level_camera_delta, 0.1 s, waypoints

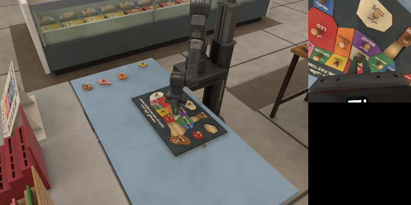R 109 914 1014, 0 100 0, 91 0 -40, 13. Base. Camera 945, -1 64 77, 100 1 0

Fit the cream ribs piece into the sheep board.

R500500500500500500515 B500499500
